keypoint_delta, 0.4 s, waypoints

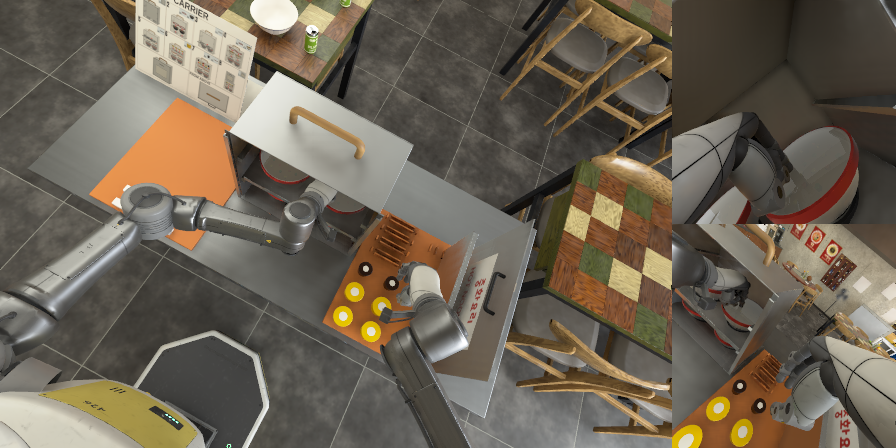R 290 768 128, 0 100 0, 29 0 96, 28, tips 15 28 134, 25 72 135, 6 73 135, -11 43 71. L 152 865 430, 26 86 44, -44 51 -74, 0, tips 22 -47 87, 19 -52 135, 7 -47 80, -11 -44 72. Base. Camera 1077, 16 93 33, 99 -17 0

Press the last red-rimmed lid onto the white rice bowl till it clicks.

R501501501501499504498499496t500500500r500500500 L506499501498500498498500499t500499500i500500500m500500500r500500500 B500500500
